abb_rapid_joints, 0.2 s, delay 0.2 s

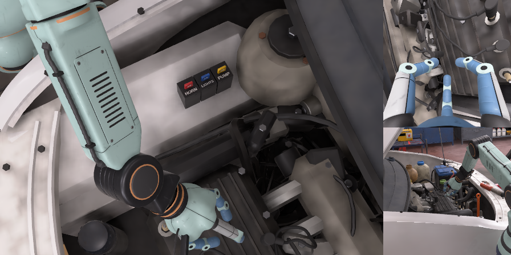R joints 86 64 69 73 32 93, 99 -752 81, 41 -48 -77, -42 65 -63, 39, tips 0 -28 147, 24 14 147, -24 14 147. Torso joints 224. Camera 19 -776 854, 14 28 -95, 89 -46 0
MoveAbsJ [86.0,63.9,68.7,72.8,32.0,92.8], vmax, fine, tool0;
g_MoveTo 39.4;
Set_thumb [0.0,-27.7,146.9];
Set_index [24.0,13.9,146.7];
Set_middle [-23.9,13.9,146.7];
Set_torso [224.3];

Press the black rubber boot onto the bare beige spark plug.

MoveAbsJ [82.6,72.0,51.4,60.9,35.5,103.9], vmax, fine, tool0;
g_MoveTo 39.8;
Set_thumb [0.0,-27.5,147.1];
Set_index [23.6,13.8,146.8];
Set_middle [-23.6,13.8,146.7];
